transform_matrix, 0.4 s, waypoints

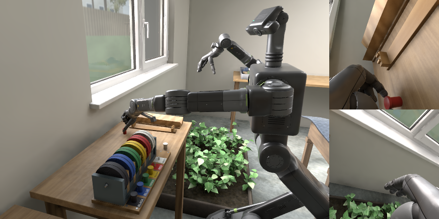R 331 -470 304, 0 0 -100, 91 -42 -1, 96, tips 15 -12 123, 21 106 124, 4 106 125, -13 107 122, -28 104 102. L 709 -18 34, 54 14 -83, -25 97 0, 11, tips 15 -29 125, 15 -66 125, 7 -44 74, -10 -40 66, -21 -40 59. Base. Camera 191 988 534, 26 -91 -33, -96 -28 1
right matrix: 0.419 0.908 -0.005 0.331 0.908 -0.419 0.001 -0.470 -0.001 -0.005 -1.000 0.304; gripper: 0.096; thumb: 0.015 -0.012 0.123; index: 0.021 0.106 0.124; middle: 0.004 0.106 0.125; ring: -0.013 0.107 0.122; little: -0.028 0.104 0.102
left matrix: -0.804 -0.249 0.539 0.709 -0.207 0.968 0.138 -0.018 -0.557 -0.001 -0.831 0.034; gripper: 0.011; thumb: 0.015 -0.029 0.125; index: 0.015 -0.066 0.125; middle: 0.007 -0.044 0.074; ring: -0.010 -0.040 0.066; little: -0.021 -0.040 0.059
base: 0.000 0.000 0.000

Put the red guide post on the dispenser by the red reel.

right matrix: 0.419 0.908 -0.004 0.331 0.908 -0.419 0.001 -0.470 0.000 -0.004 -1.000 0.304
left matrix: -0.804 -0.249 0.539 0.709 -0.207 0.968 0.139 -0.018 -0.557 0.000 -0.831 0.034; gripper: 0.000; thumb: 0.016 -0.038 0.123; index: 0.016 -0.058 0.124; middle: 0.007 -0.044 0.072; ring: -0.010 -0.040 0.065; little: -0.021 -0.040 0.058
